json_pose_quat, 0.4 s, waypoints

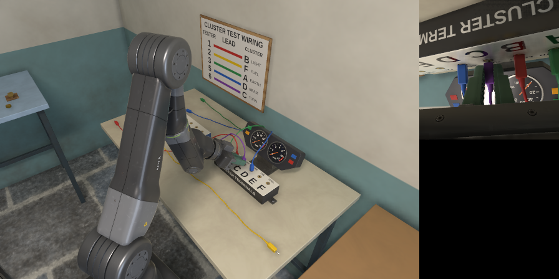R 584 51 67, 70 -37 -61, 47 88 0, 11. Base. Camera -34 -382 761, 57 54 -62, 68 -74 -2
{"arm": {"position": [0.584, 0.051, 0.067], "rotation": [0.431, 0.216, 0.870, -0.107], "gripper": 0.011}, "base": [0.000, 0.000, 0.000]}

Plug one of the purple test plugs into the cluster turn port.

{"arm": {"position": [0.584, 0.050, 0.062], "rotation": [0.421, 0.216, 0.875, -0.103], "gripper": 0.000}}
